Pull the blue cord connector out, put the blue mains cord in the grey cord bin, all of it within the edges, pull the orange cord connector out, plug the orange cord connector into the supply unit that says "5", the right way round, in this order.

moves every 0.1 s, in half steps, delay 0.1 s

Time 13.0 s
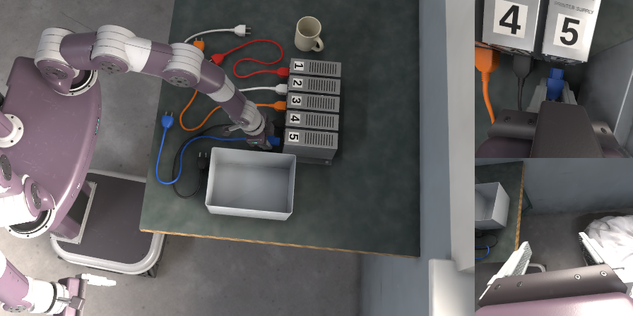C572 R427843270568573494499493400094e382737299 L525909399535594497490500400029e469797407

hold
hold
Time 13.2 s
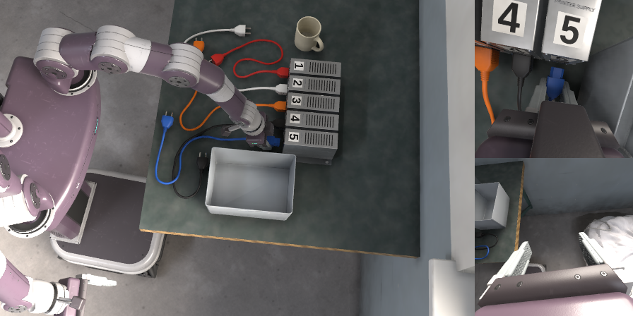C572 R428843269568573494499493400094e382738299 L526910399534594497490500400030e469797407

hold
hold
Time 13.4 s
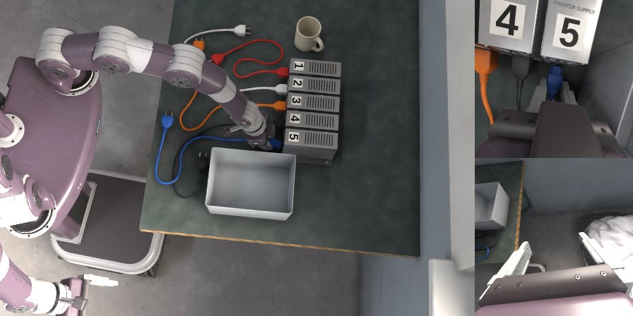C572 R428844269568573494499493400094e382738299 L526910399534594497490500400029e469797407

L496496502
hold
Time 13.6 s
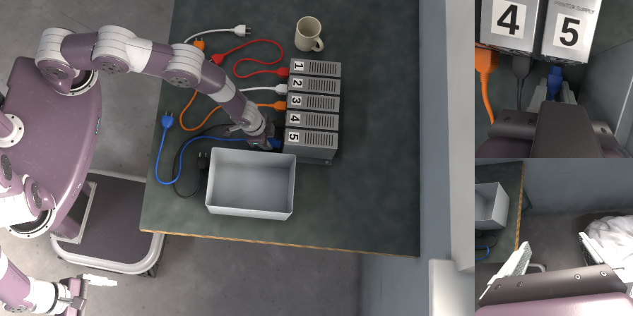C572 R428843270568573494499493400094e382737299 L526909399534594497490500400029e469797407

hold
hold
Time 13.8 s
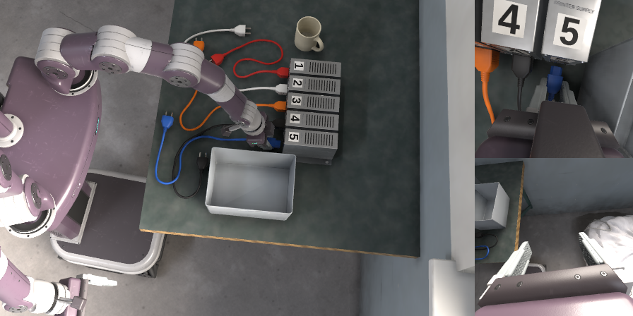C572 R428843269568573494499493400094e382737299 L526909399534594497490500400029e469797407

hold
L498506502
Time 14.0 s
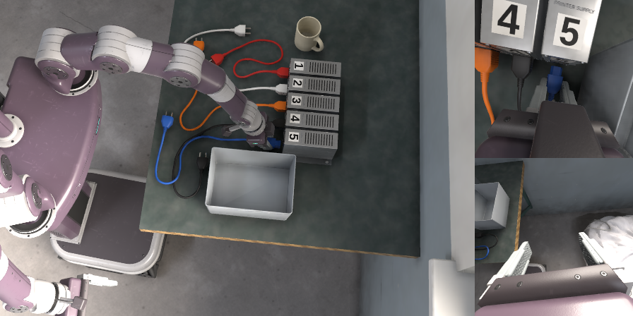C572 R428843269568573494499493400094e382738299 L526909399534594497490500400029e469797407

L498518500
L498520500
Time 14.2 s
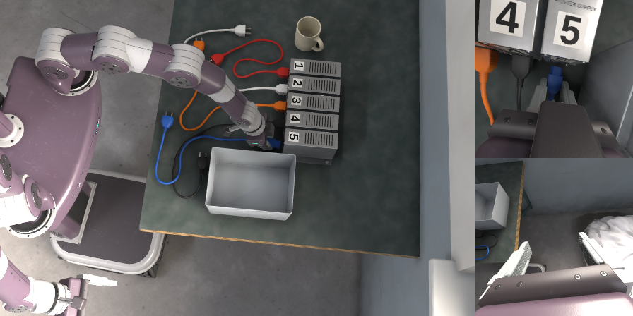C572 R428843269568573494499493400094e382737299 L526911399534594497490500400029e469797407

L498518502
L498512502
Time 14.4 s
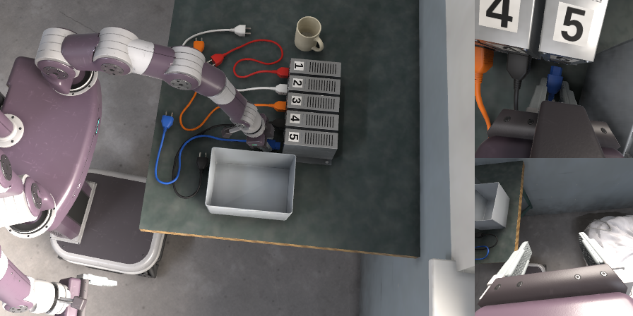C572 R428843269568573494499493400094e382737299 L526913399534594497490500400029e469800406

L498508502500500498511
L498508502500500500500
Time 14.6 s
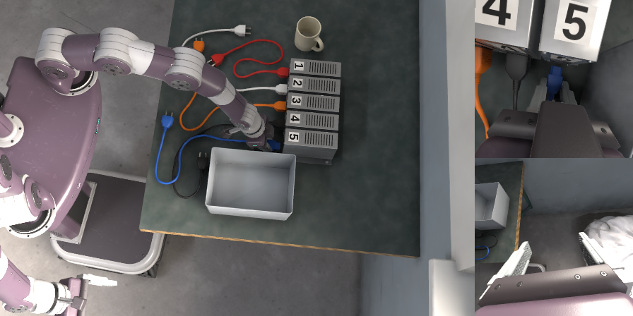C572 R428843269568573494499493400094e382737299 L526914399535594497490500400029e470801407

hold
hold
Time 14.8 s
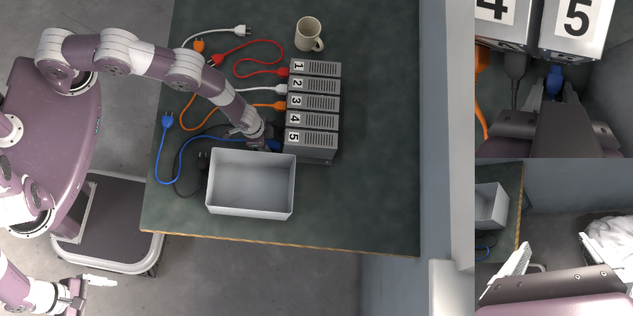C572 R428843269568573494499493400094e382738299 L526915399534594497490500400040e469802407

hold
hold
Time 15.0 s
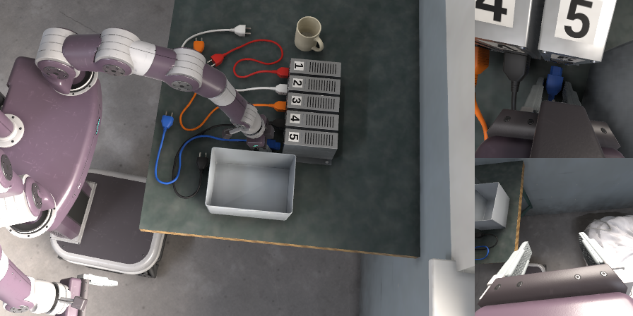C572 R428844269568573494499493400094e382738299 L526915399534594497490500400040e470802407

L502502502501500506500
L506506501501502514500
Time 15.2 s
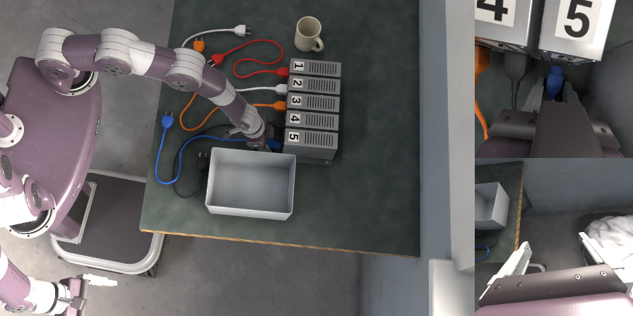C572 R428843269568573494499493400094e382737299 L526915399534594497490500400040e470802407

L508508499499502514500
L506506501499502510500
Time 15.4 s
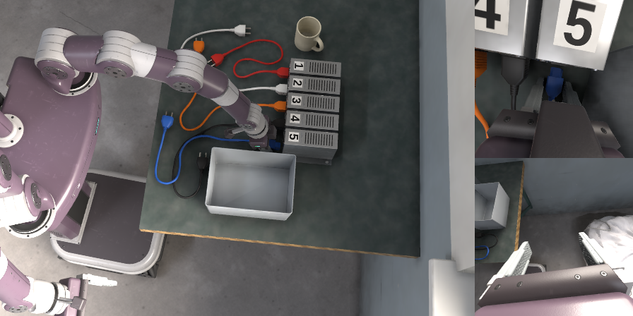C572 R428843269568573494499493400094e382737299 L527916399528596497490500401040e470804407

hold
hold
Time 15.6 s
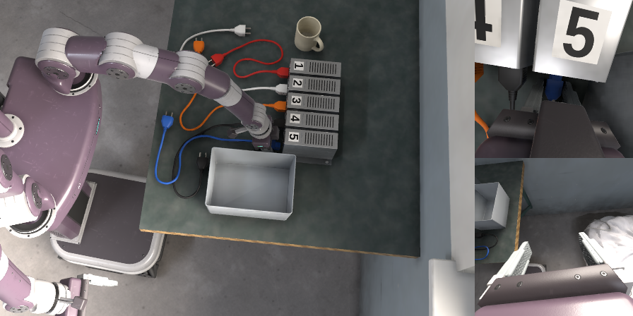C572 R428843269568573494499493400094e382737299 L528917399525597497489499401040e471806407

hold
L500498500500500500460
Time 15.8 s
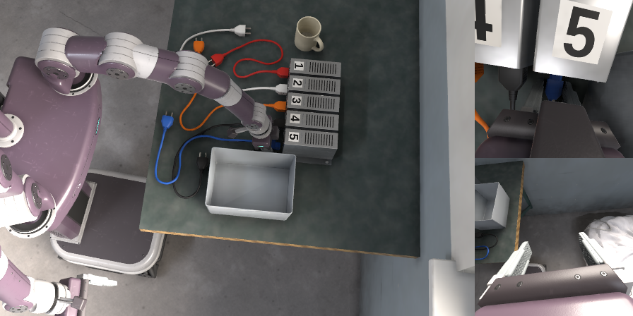C572 R428843269568573494499493400094e382737299 L528917399525597497489499401040e471806407

hold
hold
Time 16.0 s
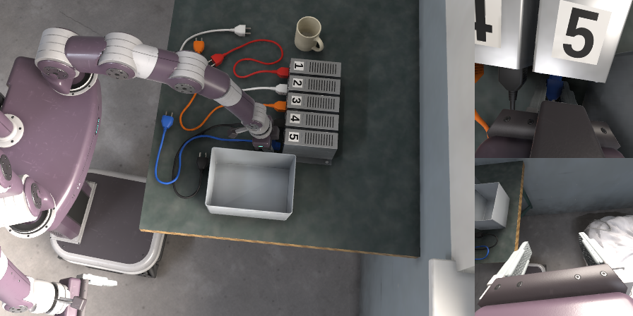C572 R428843269568573494499493400094e382737299 L528917399525597497489499401029e471807407

hold
hold
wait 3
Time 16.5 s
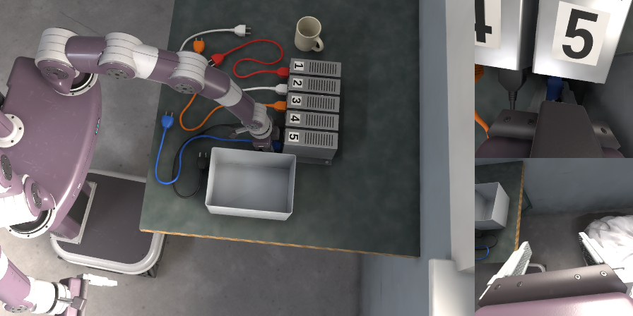C572 R428843269568573494499493400094e382737299 L528917399525597497489499401029e471807407

L500500500
hold
hold
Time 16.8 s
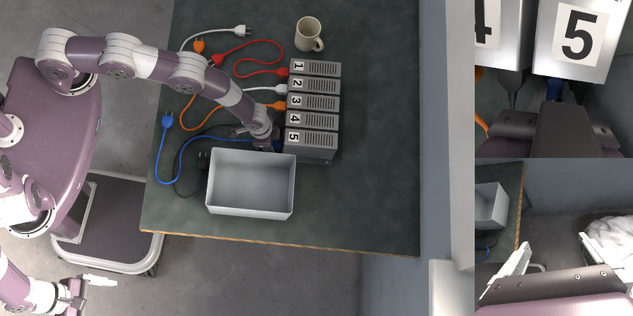C572 R428843269568573494499493400094e382737299 L528917399525597497489499401029e471807407

hold
L494488501
L490470503500500498500
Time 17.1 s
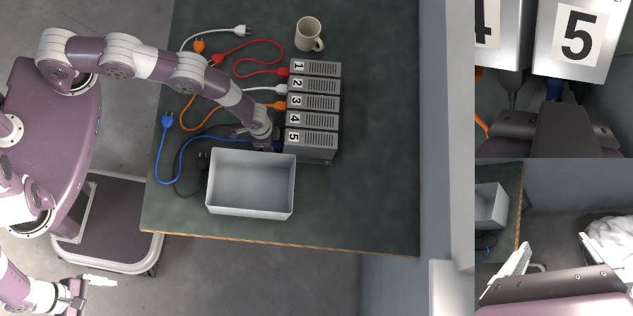C572 R428843269568573494499493400094e382737299 L528917399525597497489499401029e471807407

L484438505
Re500500502 L476414504500500498500e496402502
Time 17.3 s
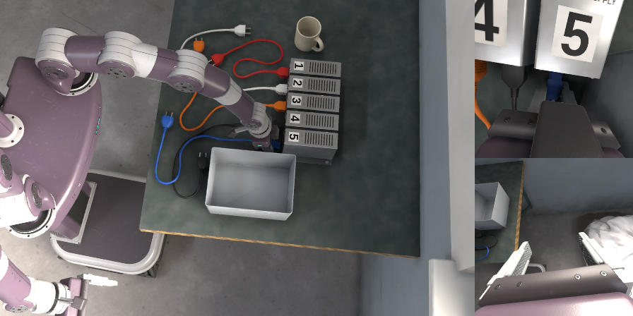C572 R428844269568573494499493400094e382738299 L527914399526597497489500401029e471803407

L469400505500500498500
L467396505498500496500
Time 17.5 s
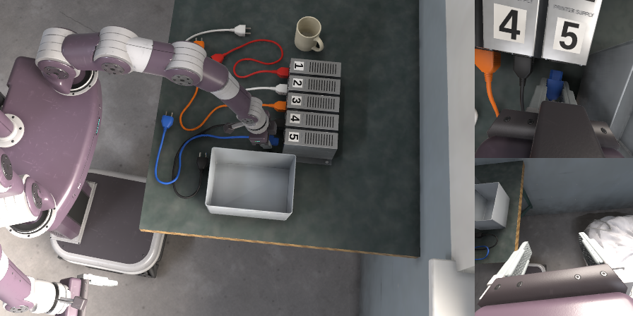C572 R428844270568573494499493400094e382738299 L525905400527596497489500401029e470792407

L464396503498500496500
L464394503500500496500
